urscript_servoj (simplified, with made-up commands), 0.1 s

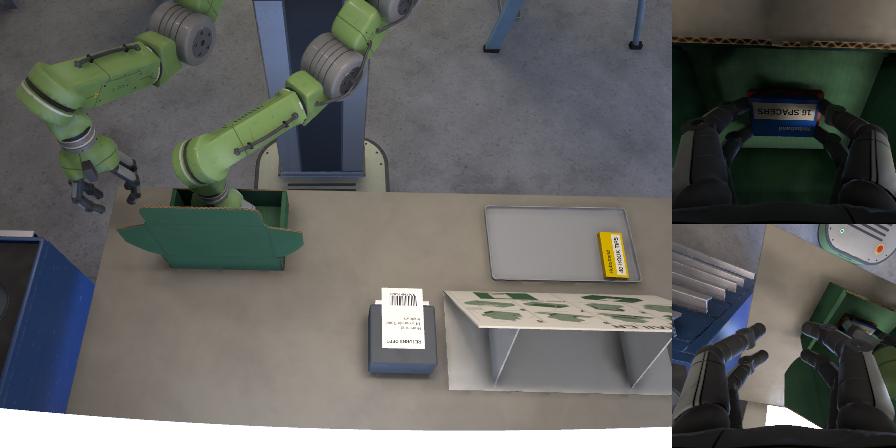R joints 29 -22 69 74 71 -154 -71, 434 -365 980, 13 4 -99, -33 94 0, 39, tips 18 -28 147, 18 28 146, -18 28 147, -18 -28 146. L joints -46 26 14 59 137 122 93, 443 -174 852, 2 0 -100, 2 100 1, 70, tips 18 43 146, 18 -43 146, -18 -43 147, -18 43 147. Torso joints 765. Base. Camera 960 51 1898, -45 0 -89, 0 100 0
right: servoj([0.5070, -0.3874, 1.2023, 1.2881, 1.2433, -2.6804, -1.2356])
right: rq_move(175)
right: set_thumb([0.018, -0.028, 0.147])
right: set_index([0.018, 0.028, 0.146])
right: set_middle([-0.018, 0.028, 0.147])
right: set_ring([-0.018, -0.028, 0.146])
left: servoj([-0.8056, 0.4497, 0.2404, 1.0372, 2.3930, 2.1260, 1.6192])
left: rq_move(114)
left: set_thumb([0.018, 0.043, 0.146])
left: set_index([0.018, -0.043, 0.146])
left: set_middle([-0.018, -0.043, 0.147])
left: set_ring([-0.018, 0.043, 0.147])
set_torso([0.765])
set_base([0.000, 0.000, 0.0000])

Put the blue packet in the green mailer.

right: servoj([0.5072, -0.3857, 1.2014, 1.2867, 1.2433, -2.6800, -1.2360])
right: set_middle([-0.018, 0.028, 0.146])
left: servoj([-0.8050, 0.4488, 0.2379, 1.0379, 2.3975, 2.1194, 1.6220])
left: rq_move(116)
left: set_thumb([0.018, 0.044, 0.147])
left: set_index([0.018, -0.044, 0.146])
left: set_middle([-0.018, -0.044, 0.147])
left: set_ring([-0.018, 0.044, 0.147])
set_base([0.000, 0.000, 0.0002])
